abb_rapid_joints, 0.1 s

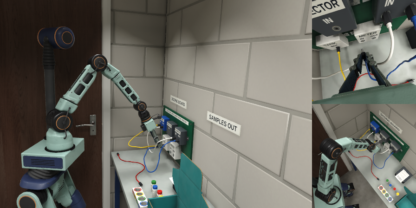R joints -45 31 -15 110 8 12 5, 532 302 159, 43 17 -89, 38 -92 0, 15. Torso joints 389. Base. Camera 588 -1190 700, -5 98 -19, 100 6 4
MoveAbsJ [-45.4,31.1,-14.6,110.5,7.7,12.4,5.1], vmax, fine, tool0;
g_MoveTo 14.7;
Set_torso [388.9];
Set_base [0.0,0.0,0.0];

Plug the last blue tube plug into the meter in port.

MoveAbsJ [-43.4,36.0,-12.7,108.9,8.9,9.0,5.1], vmax, fine, tool0;
g_MoveTo 0.4;
Set_base [0.2,0.1,0.0];
